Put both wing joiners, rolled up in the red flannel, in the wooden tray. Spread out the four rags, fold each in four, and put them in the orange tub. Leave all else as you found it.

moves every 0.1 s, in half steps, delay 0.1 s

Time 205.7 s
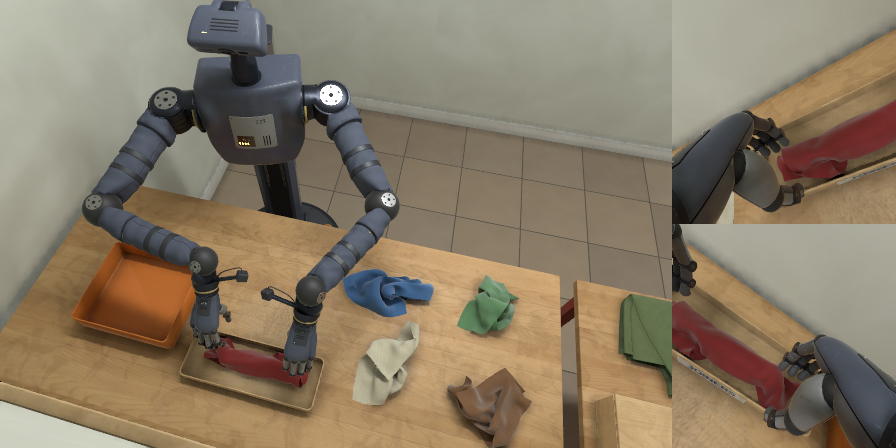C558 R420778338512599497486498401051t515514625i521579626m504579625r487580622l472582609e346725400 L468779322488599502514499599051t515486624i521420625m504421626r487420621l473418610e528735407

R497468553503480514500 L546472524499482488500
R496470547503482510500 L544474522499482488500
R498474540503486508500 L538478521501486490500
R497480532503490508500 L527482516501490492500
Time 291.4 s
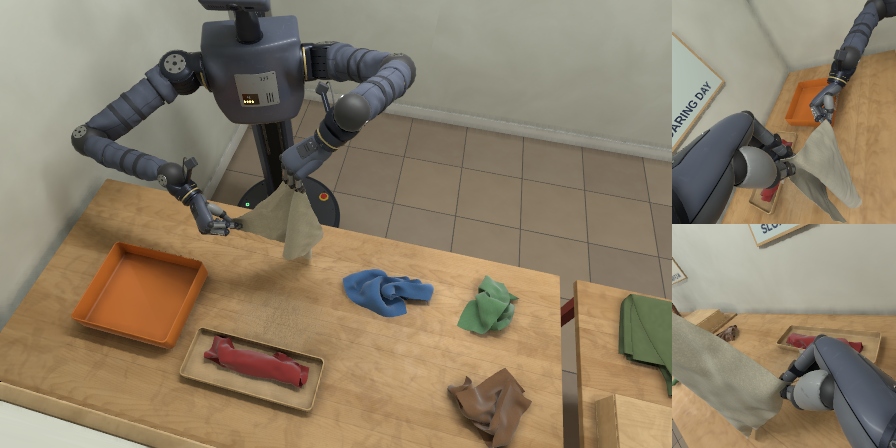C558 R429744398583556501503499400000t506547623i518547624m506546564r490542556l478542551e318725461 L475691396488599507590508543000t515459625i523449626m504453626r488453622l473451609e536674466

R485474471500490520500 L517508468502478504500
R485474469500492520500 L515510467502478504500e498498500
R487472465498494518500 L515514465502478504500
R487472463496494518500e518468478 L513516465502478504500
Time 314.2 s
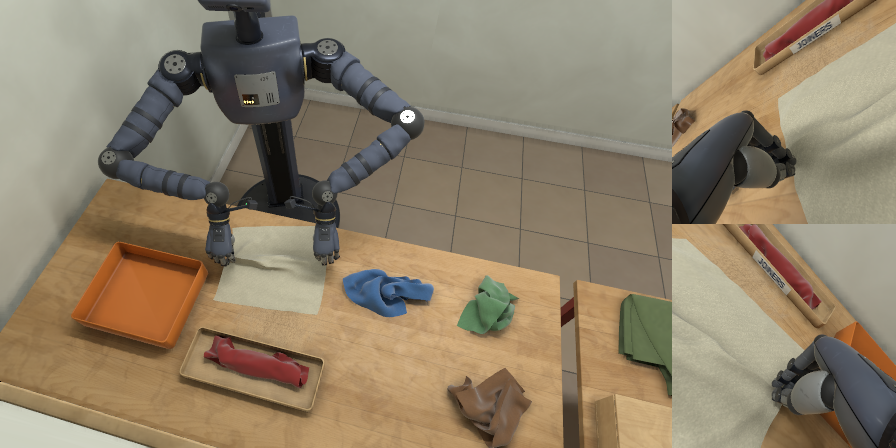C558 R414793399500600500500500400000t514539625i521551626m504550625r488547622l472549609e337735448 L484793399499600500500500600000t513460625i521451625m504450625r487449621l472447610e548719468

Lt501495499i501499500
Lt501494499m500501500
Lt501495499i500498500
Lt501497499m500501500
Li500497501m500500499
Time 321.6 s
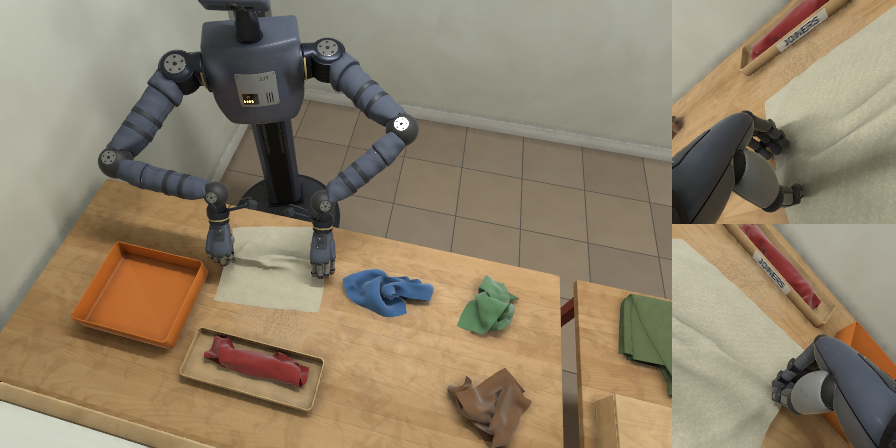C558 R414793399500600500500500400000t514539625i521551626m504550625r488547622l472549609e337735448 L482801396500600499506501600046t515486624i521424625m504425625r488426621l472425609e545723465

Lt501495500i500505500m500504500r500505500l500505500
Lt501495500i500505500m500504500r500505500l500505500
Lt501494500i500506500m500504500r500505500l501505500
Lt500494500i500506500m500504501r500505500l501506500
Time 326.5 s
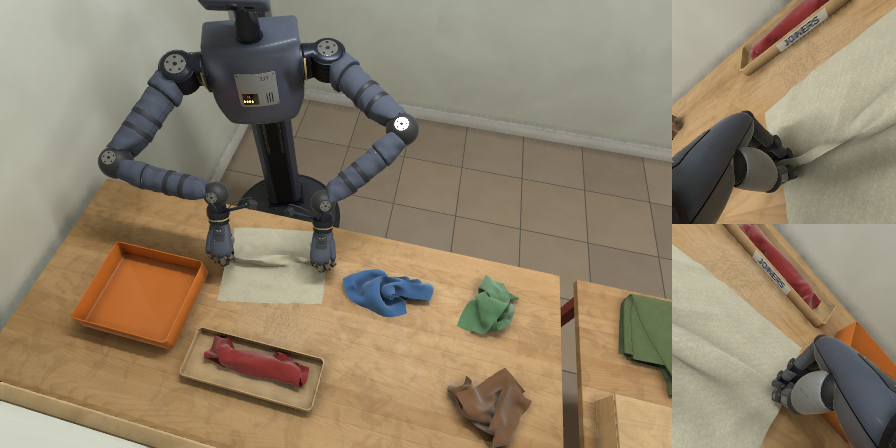C558 R414793399500600500500500400000t514539625i521551626m504550625r488547622l472549609e337735448 L482801396500600500506500600000t515464626i522451625m503452626r488453622l472451609e545723465

R500474498 L500474502
R500462500 L502454502500498500500t501479493
R500454504e493474495 L502444504
R501450506 L501438506502498500500
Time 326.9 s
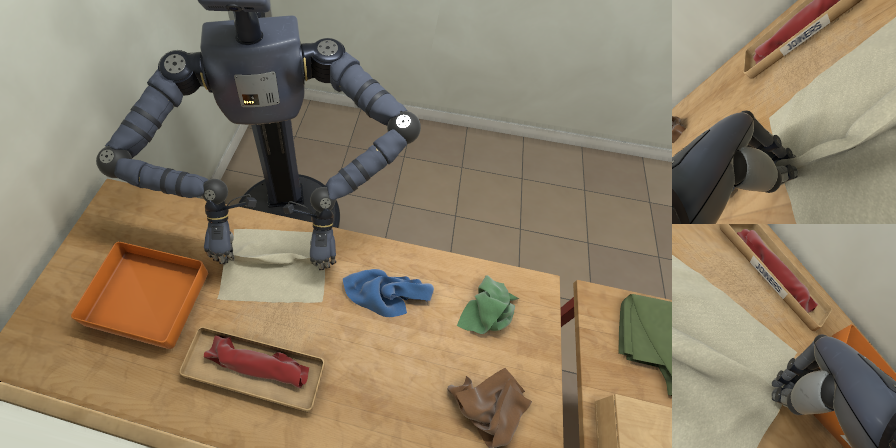C558 R414788399500600500500500400000t514539625i521551626m504550625r488547622l472549609e336733447 L482795397500600500505500600000t516464626i522451625m503452626r488453622l472451609e546720466

R501448508 L501434508
R499450512500498498500 L501434512500498500500e511462507
R499450516 L501438516e513460509
R500450518 L500438522500498500500
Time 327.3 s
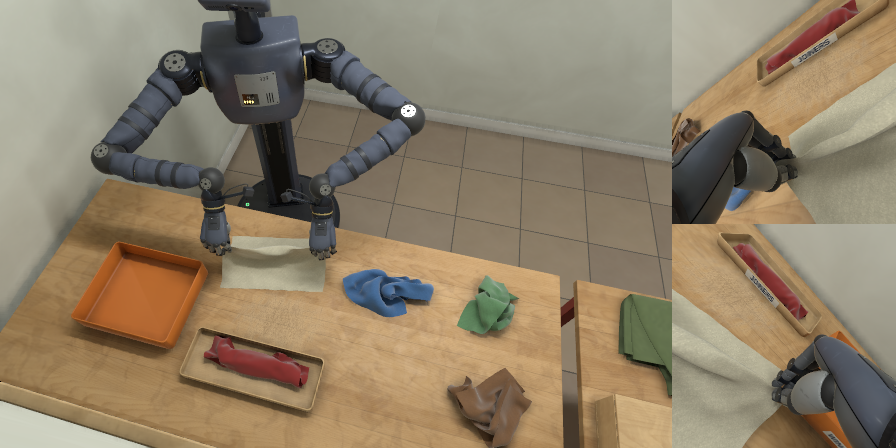C558 R414777401500600500500500400000t514539625i521551626m504550625r488547622l472549609e335728447 L482782398500600500504500600000t516463626i522451625m503452626r488453622l472451609e549713467

R500450520 L500438526502498500500
R500452524 L500440528502496500500
R501456530e496474498 L501444532
R499462536 L500450540500498500500
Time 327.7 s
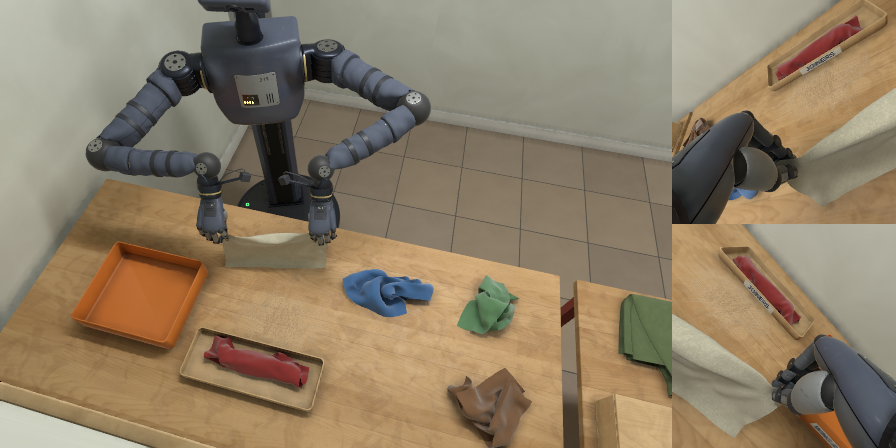C558 R414767405501600500500500400000t514539625i521551626m504550625r488547622l472549609e334724446 L482769404500600500502500600000t516463626i522451625m503452626r488453622l472451609e551706470

R500468540 L500456546500498500500
R500476540 L500468548500498500500
R499480536 L500476544500498500500
R501488530 L499484536502498500500
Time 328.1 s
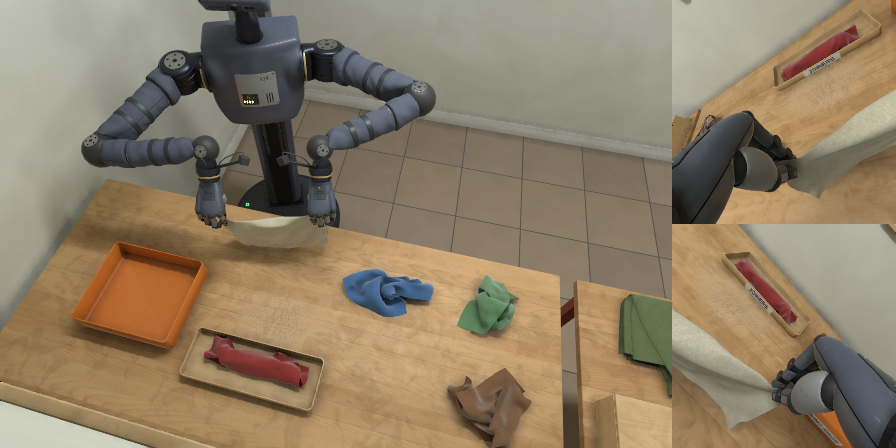C558 R414760414501600500500500400000t514539625i521551626m504550625r488547622l472549609e333720446 L482759413500600500500500600000t516463626i522451625m503452626r488453622l472451609e555702475

R500492522 L500490526
L499496514
hold
R500500500 L500500500
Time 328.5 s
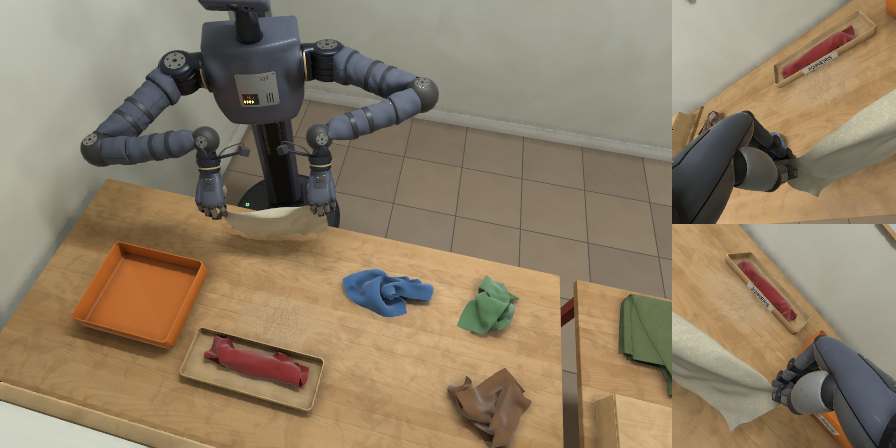C558 R414758418501600500501500400000t514539625i521551626m504550625r488547622l472549609e333720446 L482757419500600500499500600000t516463626i522451625m503452626r488453622l472451609e556701477

hold
hold
hold
hold
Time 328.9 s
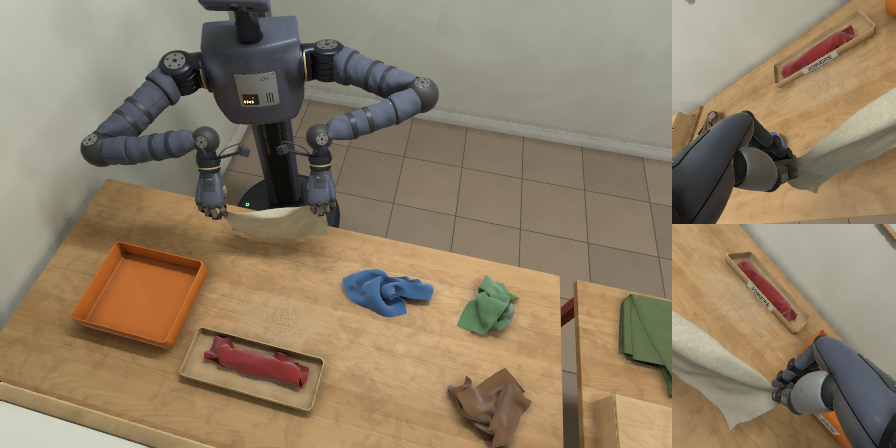C558 R414758418501600500501500400000t514539625i521551626m504550625r488547622l472549609e333720446 L482757419500600501499499600000t516463626i522451625m503452626r488453622l472451609e556701477

hold
hold
hold
R500510498502500502500 L500510498
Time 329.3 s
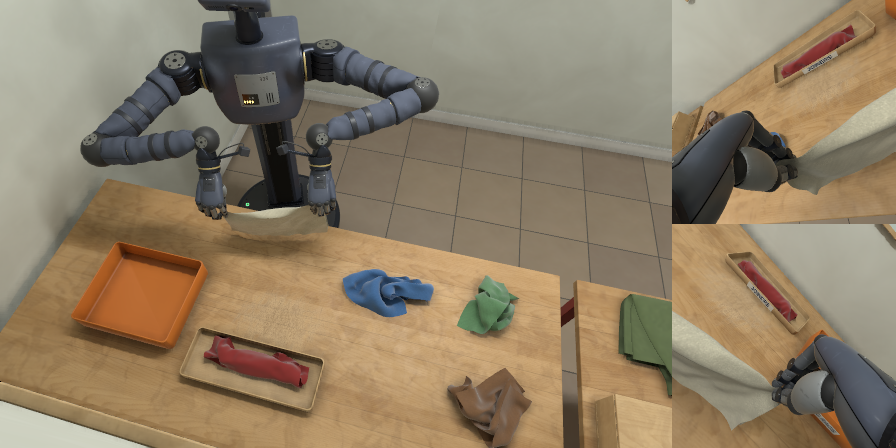C558 R414758418501600500501500400000t514539625i521551626m504550625r488547622l472549609e333719446 L482757419500600501499499600000t516463626i522451625m503452626r488453622l472451609e556701477

R500522496504500502500 L500522496502500500500
R499532490506498499500 L501534490506500499500e493506491
R498538482508498499500 L501538484506500501500
R498540476508500501500 L500538478506500501500
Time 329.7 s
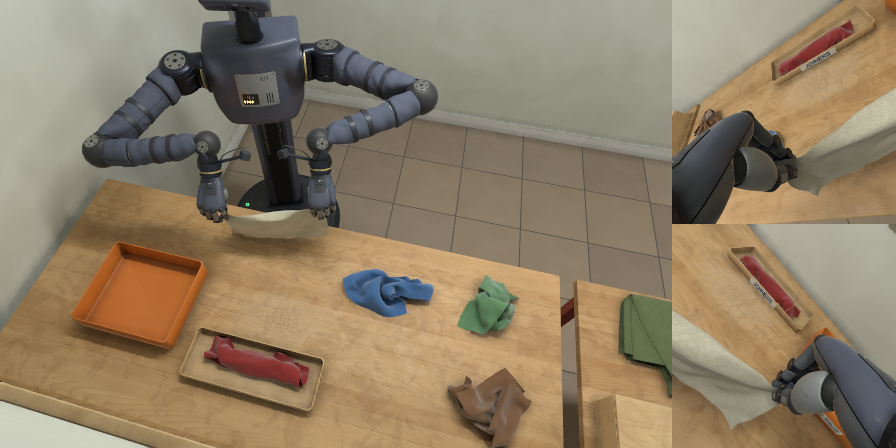C558 R414762417500600503501503400000t514539625i521551626m504550625r488547622l472549609e333721447 L483761418500600503499497600000t516463626i522451625m503452626r488453622l472451609e556702476

R500540474508500501500 L500540474508500499500
R501536470508500499500e502508500 L501538470508498499500
R501536468508500499500e506506497 L501538468508500501500
R499534466508500499500 L501536466508500501500
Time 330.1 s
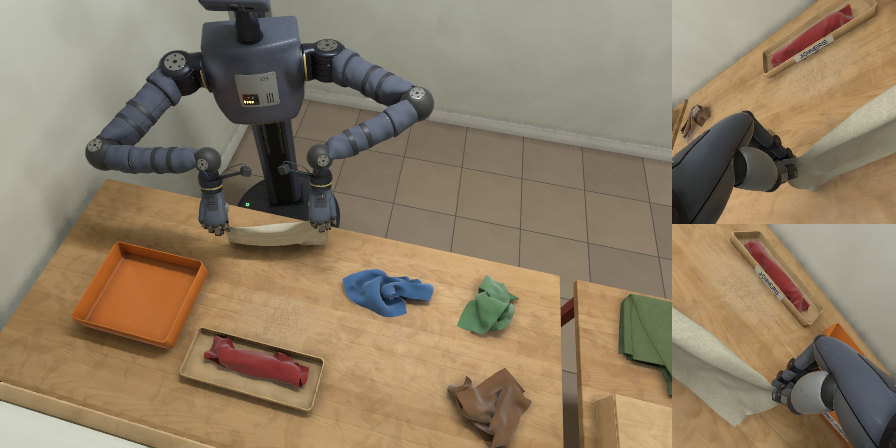C558 R414770412500600509501509400000t514539625i521551626m504550625r488547622l472549609e333724447 L483770413500600509499491600000t516463626i522451625m503452626r488453622l472451609e553706472

R501534466508500499500 L499534466508500499500
R501532464506500499500 L501532464506500499500
R499534466506500499500 L501534466506500499500
R499534466508500499500 L501534464508500499500
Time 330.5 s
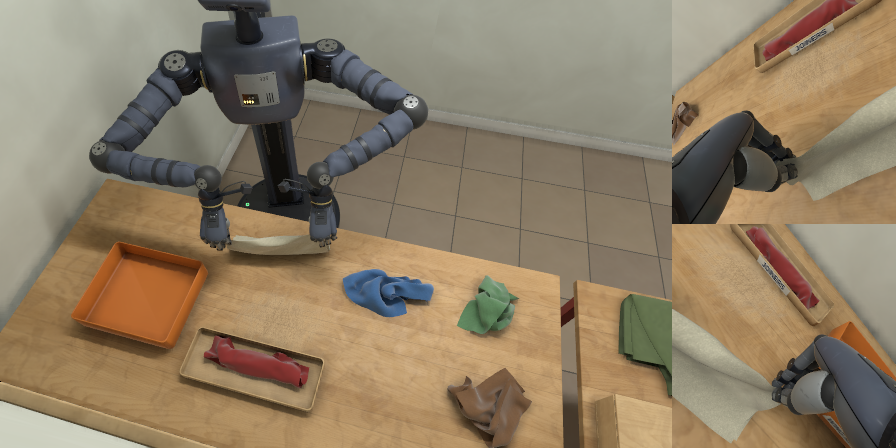C558 R414778405500599515501515401000t514539625i521551626m504550625r488547622l472549609e336727446 L483777405500599515499485599000t516463626i522451625m503452626r488453622l472451609e549709467

R501532464508500501500 L501532464508500501500
R501530462508500501500 L501532462508500501500e472510476
R501530462508500499500 L501532462508500499500
R501530462508502499500 L500530460508500499500
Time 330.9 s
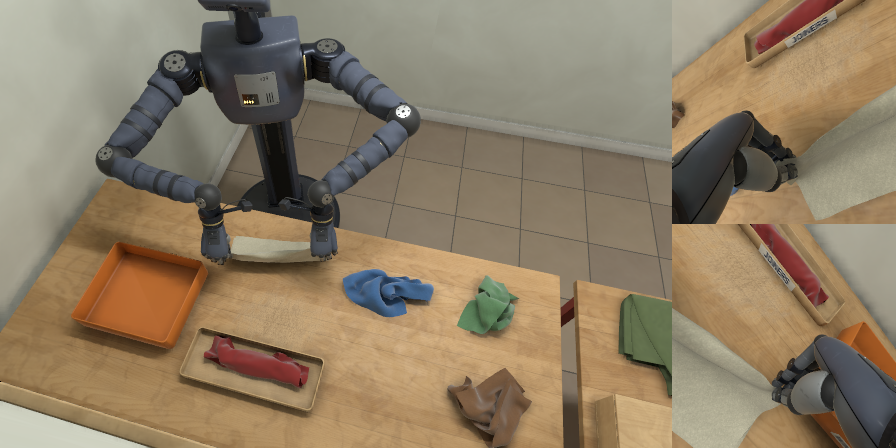C558 R414785397499598522501522402000t514539625i521551626m504550625r488547622l472549609e340729444 L483784398499598521499479598000t516463626i522451625m503452626r488453622l472451609e543712463

R501530462510500499500 L498528460510500501500
R500528460508500501500 L500526460510500501500
R500526460508500501500 L500528460508500499500
R500526460506500499500e531502487 L500526458506500499500
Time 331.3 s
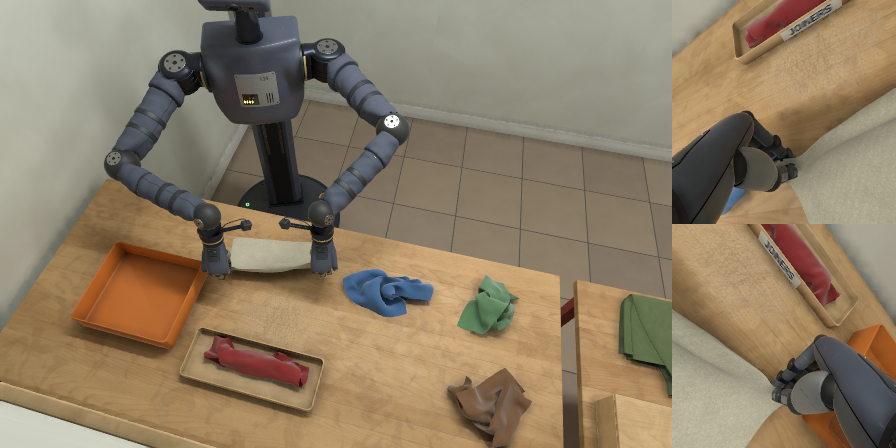C558 R414791389499596529501529404000t514539625i521551626m504550625r488547622l472549609e345731442 L483791389499596529499471596000t516463626i522451625m503452626r488453622l472451609e536716457

R498524458506500499500 L500526460506500499500
R498520460 L501520462504498500500
R501516468502500500500 L499516466
R500512476 L500512474500500500500
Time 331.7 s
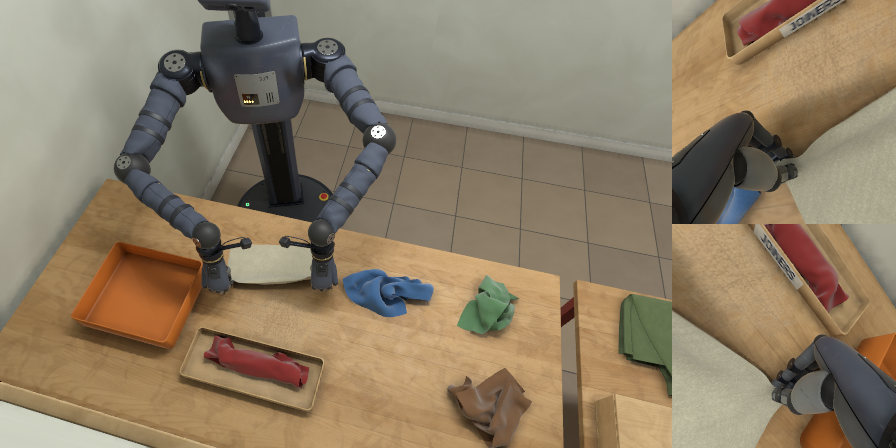C558 R414796380499594534501534406000t514539625i521551626m504550625r488547622l472549609e352732439 L483796381499594533499467594000t516463626i522451625m503452626r488453622l472451609e526720453

R500508482 L500508482
R501504490500500500500 L501504490500500500500
hold
L500500500
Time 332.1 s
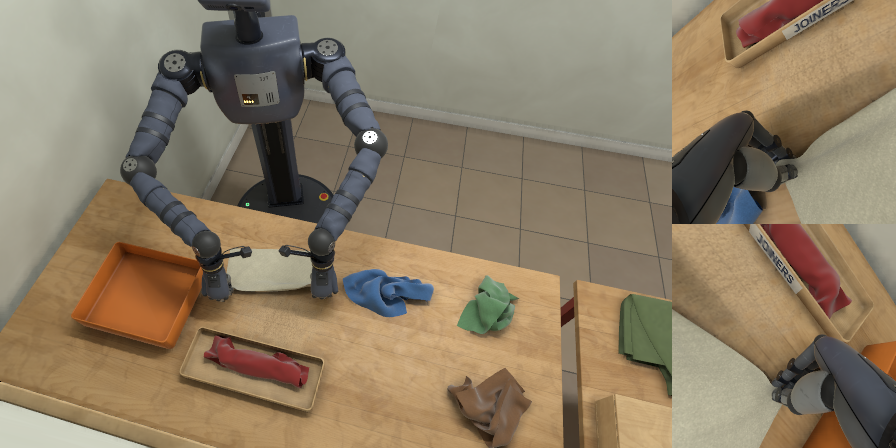C558 R414799376499594535501535406000t514539625i521551626m504550625r488547622l472549609e356733438 L483798376499594534499466594000t516463626i522451625m503452626r488453622l472451609e521723451

hold
hold
R500498496t502515495i500493498m500501500r499503501l499503501 L502498496t501483494i498505498m501502498r499497501l499497501
R501494490t501497499i501509502m500514502r499512501l497514503 L501494490t500501499i500487503m500487501r499488501l497488502
R503492486t501478500i500527501m500526502r498530502l498528502 L501492486t499520500i500472502m500470502r499470502l499470501
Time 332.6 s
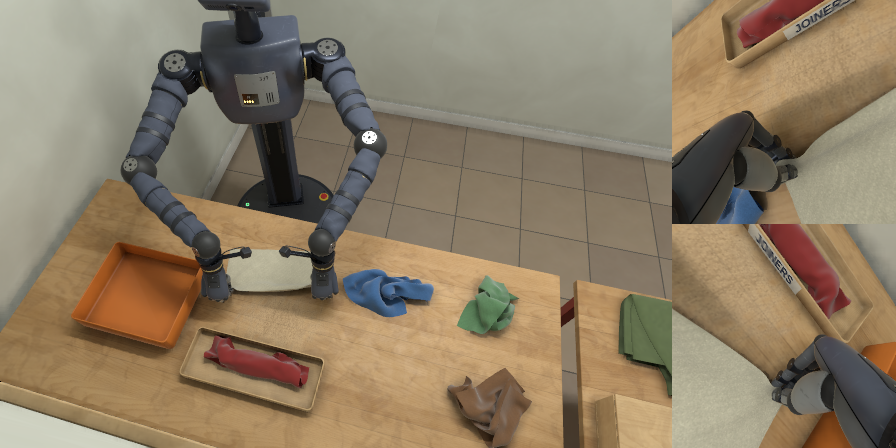C558 R414798375499594534501534406000t514539625i521551626m504551625r487549622l471551610e356733438 L483798376499594534499466594000t515463626i521450625m504450626r487451622l472449610e521723451

R503490486t501470499i500531500m500529500r499529500l500529500 L501490486t500528499i500469501m500469501r500467500l501468499
R501486488r501524498l503521498 L501486488t500525499i499477498m501481498r501477499
R499480490i500512498m500511499l503511498 L501480490i499488498m501490498r501490498l502489498
R499478494l502506498 L499478494r501496499l501496499
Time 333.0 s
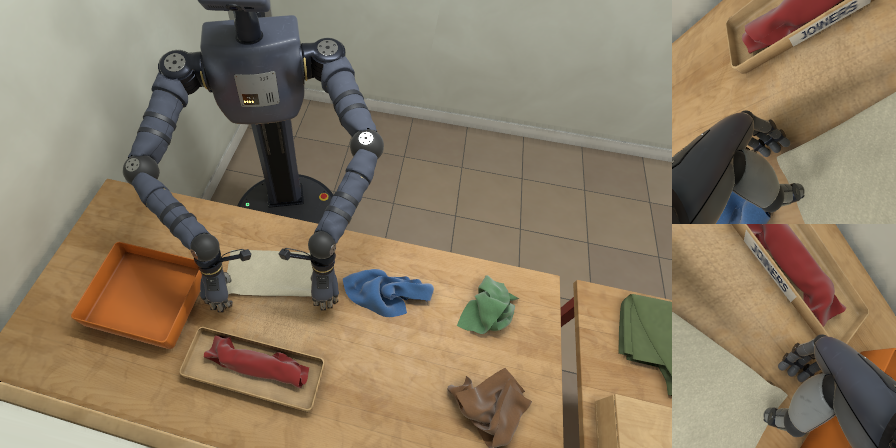C558 R414796372499594534501534406055t515512624i521581626m504581625r487582622l471583611e359732437 L484795373499594534499466594054t515489625i521419627m504420626r487418623l472416610e519722450

R500478498l501503499 L500478496t500501500i500498499
R502478500 L500478498
R500478500 L502478500
R500480500 L500480500e504482500
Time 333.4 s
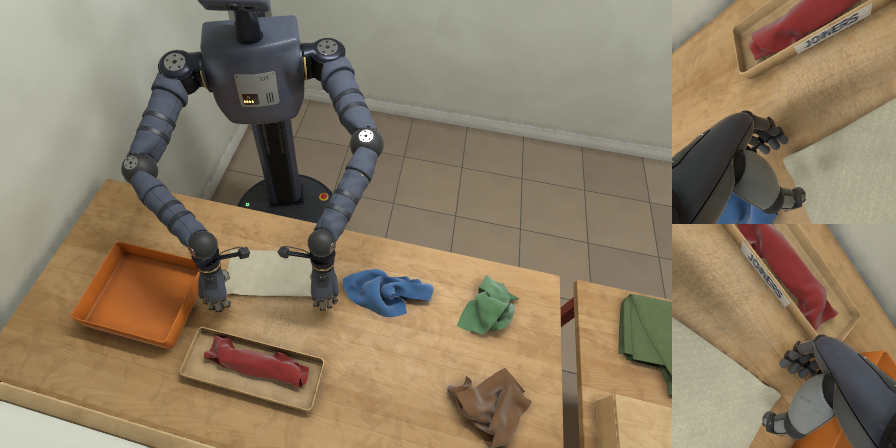C558 R415791372499594534501534406060t515509624i521584626m504584625r487585621l472587609e359730437 L483791372499594534499466594060t515491624i521416625m504416626r488415622l472413609e518720449

R500484498 L500482500
R500486498 L500486498
R500490500 L500490498
R500494500 L500496500
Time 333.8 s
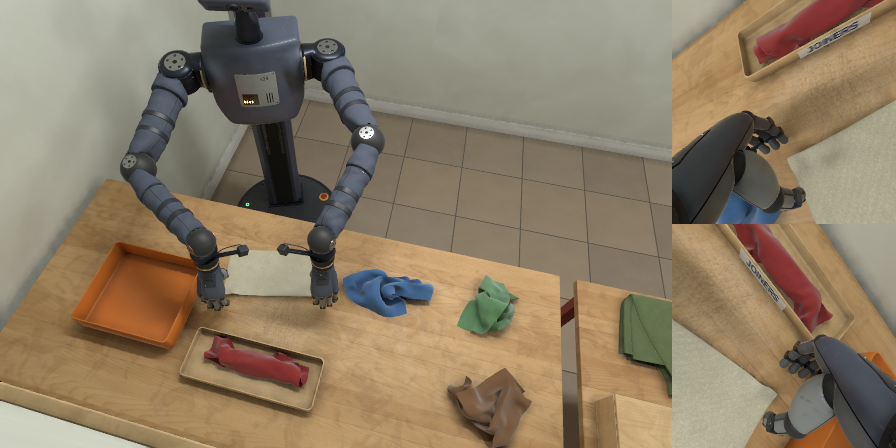C558 R415787371499594534501534406060t515509624i521584626m504584625r487585621l472587609e358729436 L484787372499594534499466594060t515491624i521416625m504416626r488415622l472413609e519717449

hold
hold
hold
R504498502498494498500 L497496508498508500500
R508494503496486498500 L493492515496516500500
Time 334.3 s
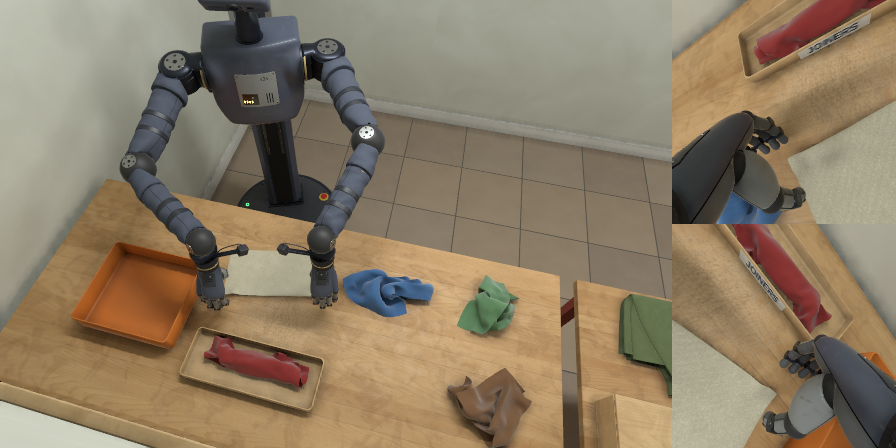C558 R415787371499594534501534406060t515509624i521584626m504584625r487585621l472587609e358728436 L484787372499594534499466594060t515491624i521416625m504416626r488415622l472413609e519717449

R510490505492478499500e488492501 L492490521492522503500
R514486505490472497500 L488488527492526503500
R517486507490470497500 L489486529490530503500
R517488507490468497500 L487486529490532503500
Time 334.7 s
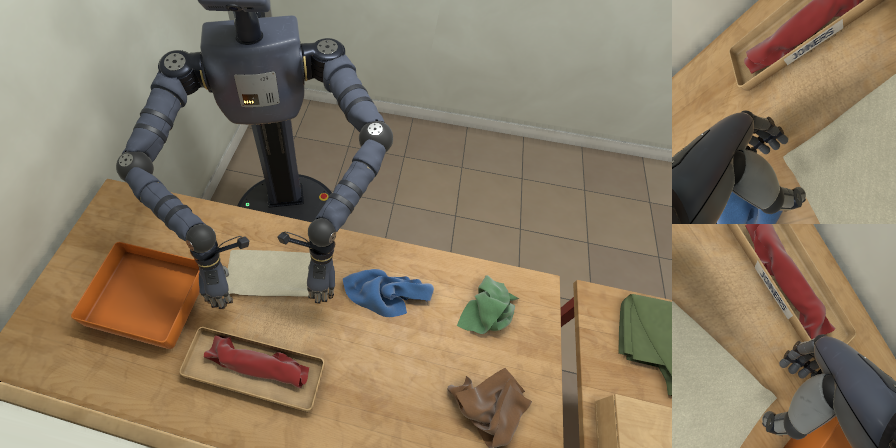C558 R417785372496596529516529406060t515509624i521584626m504584625r487585621l472587609e356727437 L482785376503596529514471595060t515491624i521416625m504416626r488415622l472413609e526716452

R514488505490468497500 L487486529490532505500
R517486507490468495500 L487486529490532505500
R517486507492468495500 L489488531490532503500
R517488507492468497500 L487488531492532503500
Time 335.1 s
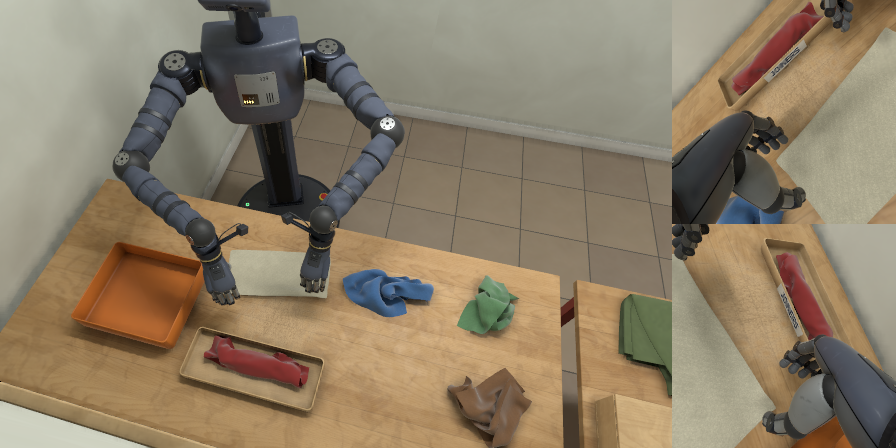C558 R420782373492598520539521410060t515509624i521584626m504584625r487585621l472587609e353727438 L479782381507598520537479591060t515491624i521416625m504416626r488415622l472413609e534716456

R521492506492468497500 L483492530492534505500e523496516
R523496506493468495500 L478496528494534505500
R525500508495468494500 L474500526496532504500
R527502508495468494500 L470504527497532506500
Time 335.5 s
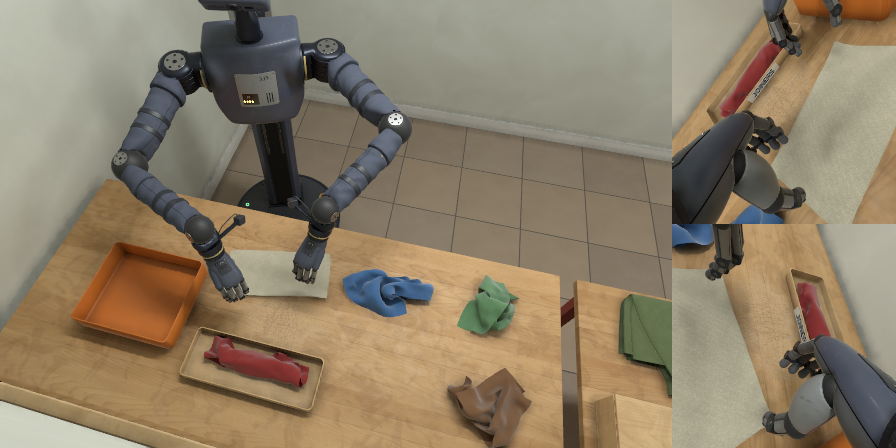C558 R424781374491599512560515421060t515509624i521584626m504584625r487585621l472587609e352728438 L476780388509599512559485580060t515491624i521416625m504416626r488415622l472413609e539715459

R527506508497466494500 L470506527497534506500
R527506510497466494500 L470506527498534504500
R529506509498468496500e516504497 L468506527498534504500
R529504508498468496500e520502494 L468506527499534506500
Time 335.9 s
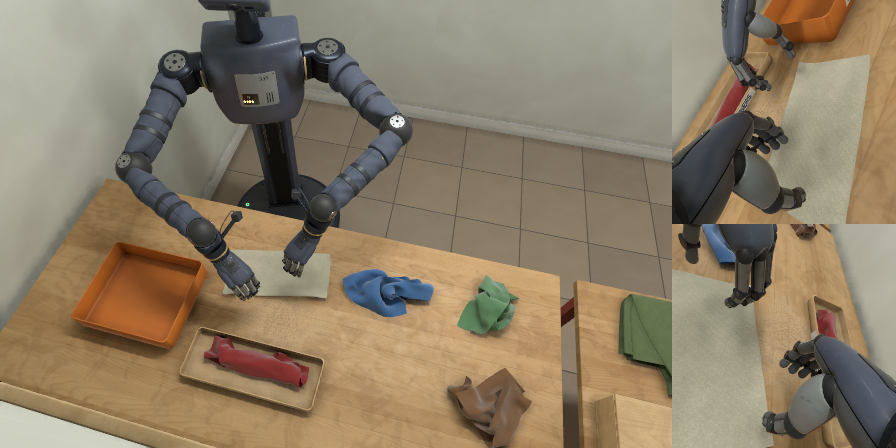C558 R430782375493599508578510439060t515509624i521584626m504584625r487585621l472587609e354730438 L469781393507599508577489563060t515491624i521416625m504416626r488415622l472413609e539718460

R529504508497466494500e520506496 L468506527499534506500
R529506509497466494500 L468506527498532504500
R529506509497466494500 L468506527498532504500
R527508508498468496500 L470506527499534506500
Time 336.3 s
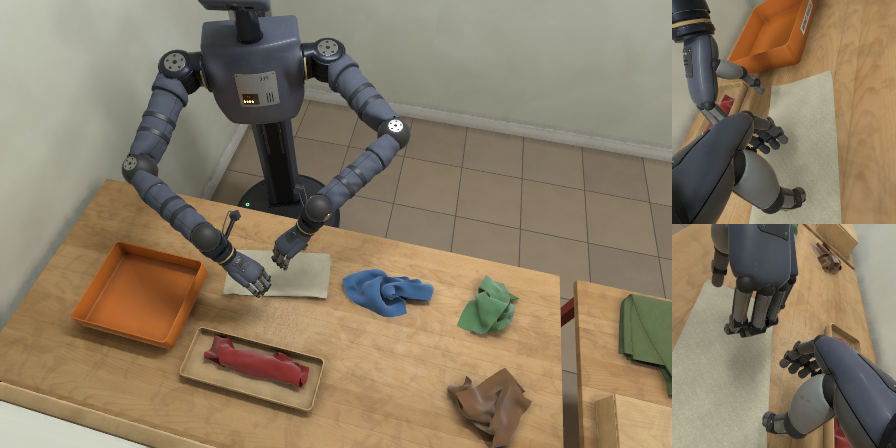C558 R437783377495600504591506460060t515509624i521584626m504584625r487585621l472587609e359731437 L462783399505600504591493542060t515491624i521416625m504416626r488415622l472413609e538722460

R527506508498468496500 L470506525499534506500
R529506509497466494500 L470506525498532504500
R525504508497470494500 L472506525498530504500
R521504506498474496500 L476504520498526504500e490506495
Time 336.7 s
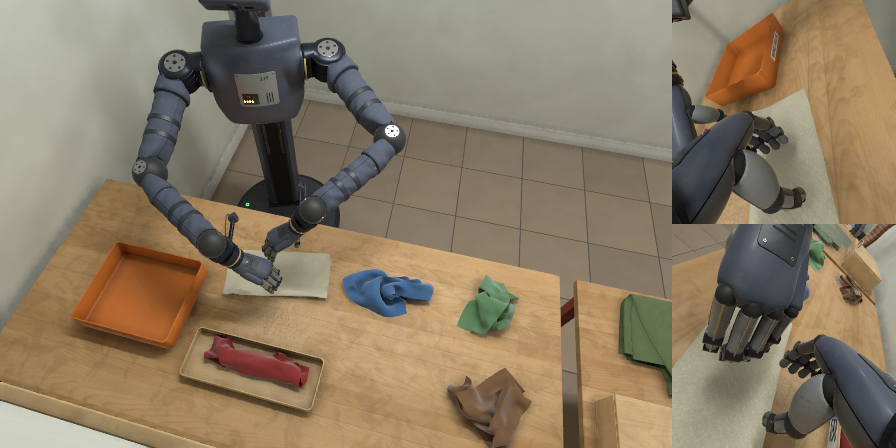C558 R443784379498600501599502484060t515509624i521584626m504584625r487585621l472587609e366734436 L455784404502600502598497518060t515491624i521416625m504416626r488415622l472413609e535726459

R516504505498480498500 L481502516498520504500
R512502505500486498500 L487502511498514502500
R506500501500492498500
L498500502500502500500
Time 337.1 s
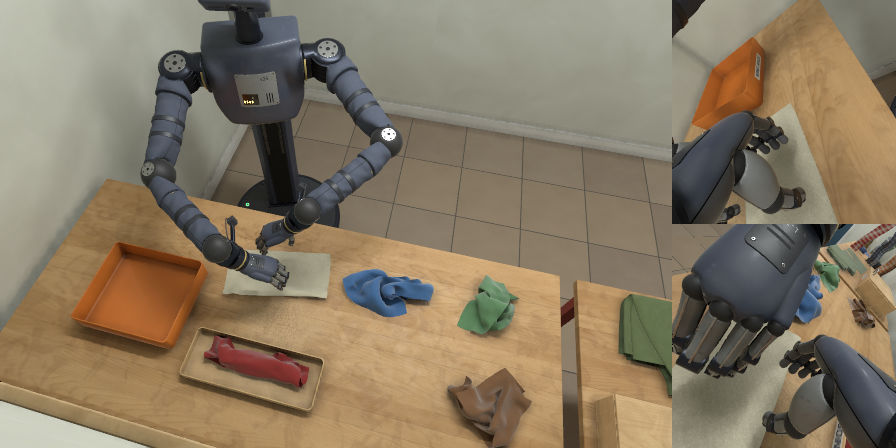C558 R447785380500600500600500499060t515509624i521584626m504584625r487585621l472587609e371735436 L451785408500600500600500502060t515491624i521416625m504416626r488415622l472413609e533727458

R500500500
hold
hold
R502506498t500497501i500504500m500504500r500504500l500503499 L500508498500502500500t500504500i500496500m500496500r500496500l500497500
R503514494500502502500t500495501i500505500m500505500r500505500l500504499 L499516494t500505500i500495500m500495500r500495500l500496499
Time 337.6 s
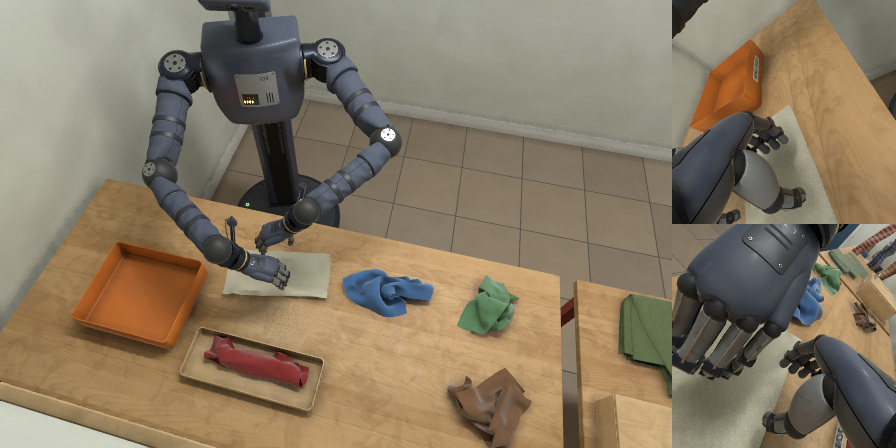C558 R447785380500600500600500501060t515509624i521584626m504584625r487585621l472587609e371735436 L451785408500600500600500501060t515491624i521416625m504416626r488415622l472413609e533727457

R505524490500504502500t500496500 L497524490500504500500
R507530487500504500500 L499528486500504500500
R509532487500504500500 L499532486500504500500l500497499
R509528487500504500500 L497530486500504500500
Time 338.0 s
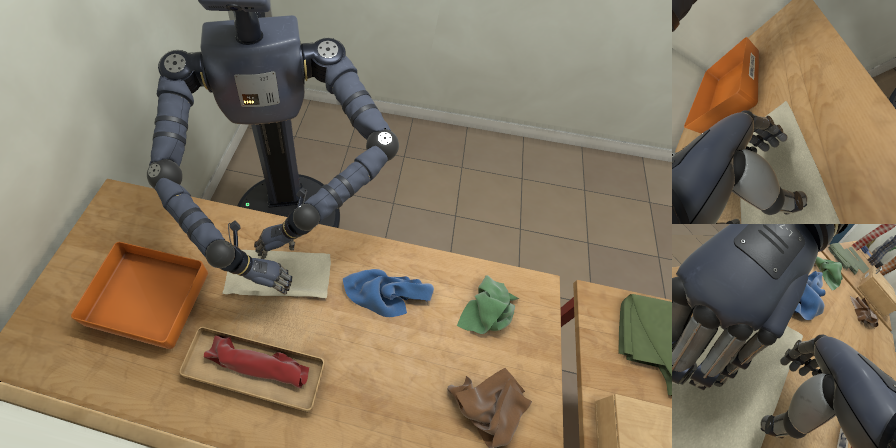C558 R448790378500600500600500499070t515505624i521589626m504589625r487589621l472591608e375736436 L451790406500600500600500498069t515495624i521411625m504411626r488410622l473412610e530730457

R505522490498504500500 L497522490500504500500
R503514494 L499514494
R502508498500502500500 L500508498
hold
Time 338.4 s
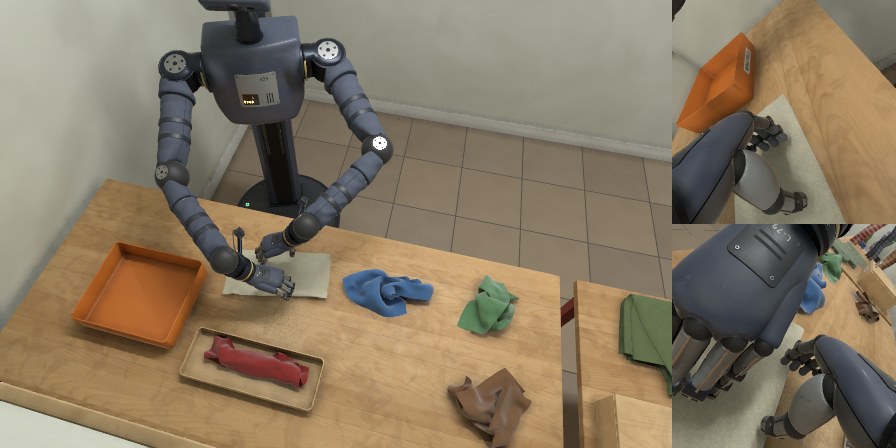C558 R449795375500600500600500496070t515504624i521589626m504589625r487589621l472591608e379738436 L450795404500600501600500496070t515496624i521411625m504411626r488410622l473410609e527733456

L500500500
hold
hold
R500508500 L500508500
R500518500 L500516500498500500500
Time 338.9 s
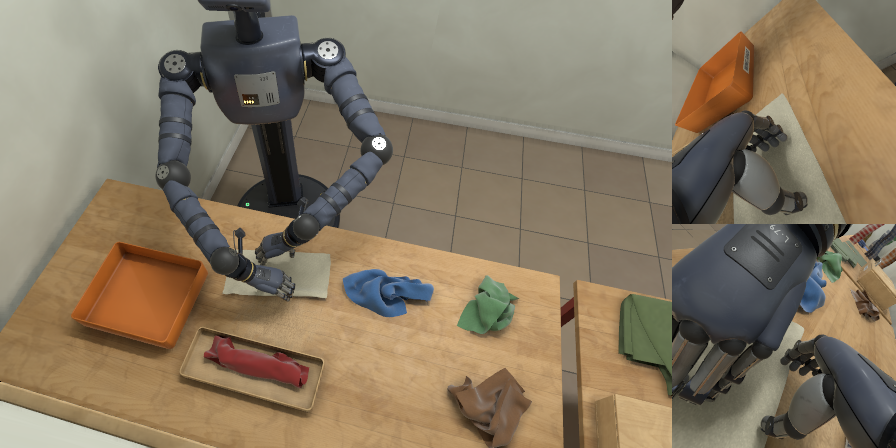C558 R450795375500600500600500496070t515504624i521589626m504589625r487589621l472591608e380738436 L450795403500600501600500496070t515496624i521411625m504411626r488410622l473410609e527733456

R500522500 L500522498
R500518498 L500520498
R500512498 L498512500
R500504500
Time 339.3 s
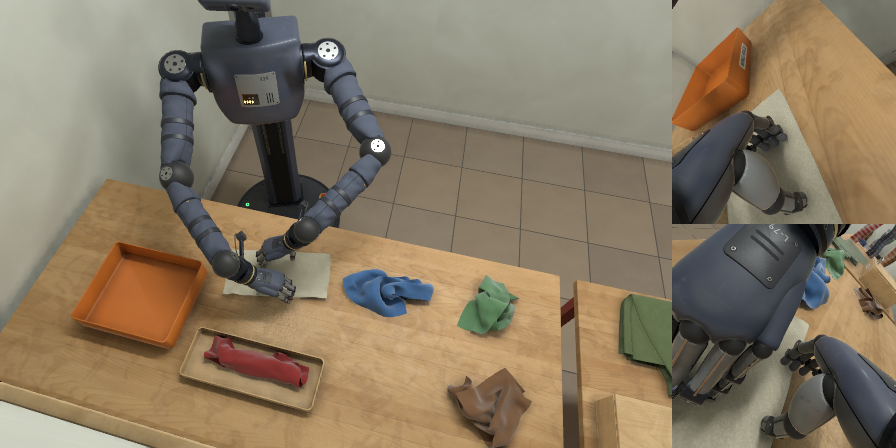C558 R450800375500600500600500496070t515504624i521589626m504589625r487589621l472591608e381739437 L450800403500600500600500496070t515496624i521411625m504411626r488410622l473410609e526736456

hold
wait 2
R500502500 L502502500
R500504500 L502504500
R500504502 L500506500
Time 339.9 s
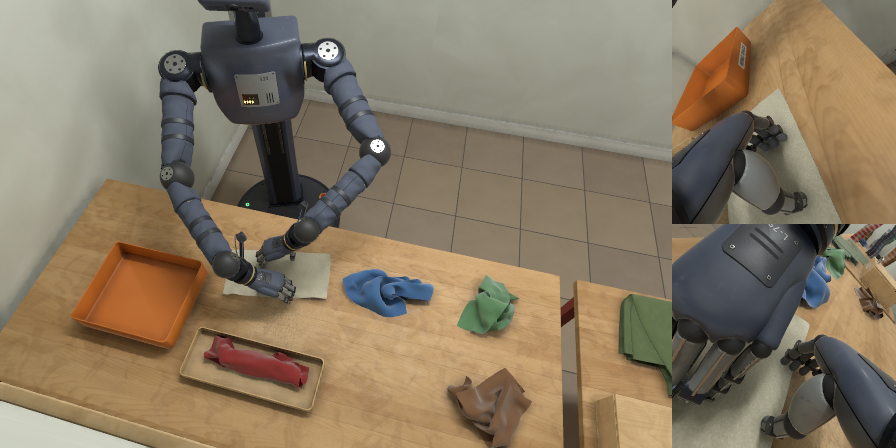C558 R450800375500600500600500496070t515504624i521589626m504589625r487589621l472591608e382740437 L450800403500600500600500496070t515496624i521411625m504411626r488410622l473410609e526736456

R500504502 L498506500
R498504500
R500504500 L500506500
R500506500
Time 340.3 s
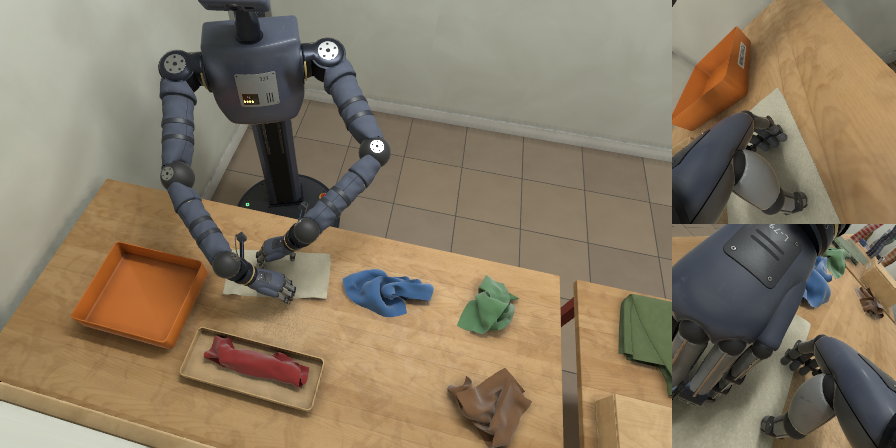C558 R450801375500600500600500496070t515504624i521589626m504590625r487589621l472591608e382740437 L450801403500600499600500496069t515496624i521411625m504412625r488410622l473410609e525737456

Lm499498500
Rm501500500
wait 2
Rt500506500i500497499m500495500r500495500l500492501 Lt500495500i500505500m500505500r500505500l500505500
R498506500 L500506500l500505500
Rt500506500i500495500m500495500r500495500l500494500 Lt500495500i500505500l499503500
